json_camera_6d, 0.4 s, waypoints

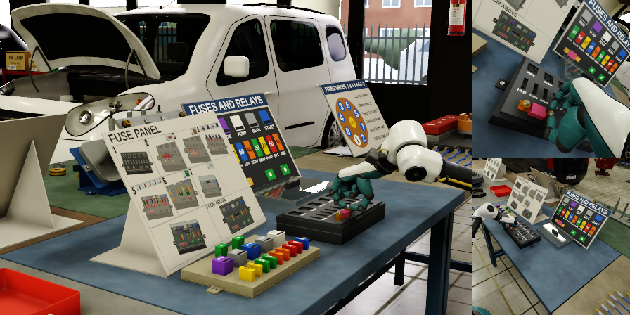R 256 122 1487, -12 95 29, -71 -29 64, 2, tips 14 34 106, 19 59 109, 6 45 62, -10 43 56, -22 42 51. Base. Camera 457, 1 -98 -19
{"arm": {"position": [0.256, 0.122, 1.487], "rotation": [-0.689, 0.127, -0.714, -0.715, -0.285, 0.639], "gripper": 0.002, "thumb": [0.014, 0.034, 0.106], "index": [0.019, 0.059, 0.109], "middle": [0.006, 0.045, 0.062], "ring": [-0.010, 0.043, 0.056], "little": [-0.022, 0.042, 0.051]}, "base": [0.000, 0.000, 0.000]}

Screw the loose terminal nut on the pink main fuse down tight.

{"arm": {"position": [0.257, 0.118, 1.489], "rotation": [-0.526, 0.155, -0.836, -0.841, -0.245, 0.483], "gripper": 0.001, "thumb": [0.014, 0.033, 0.106], "index": [0.019, 0.059, 0.109], "middle": [0.006, 0.044, 0.063], "ring": [-0.010, 0.043, 0.056], "little": [-0.022, 0.042, 0.051]}, "base": [0.000, 0.000, 0.001]}
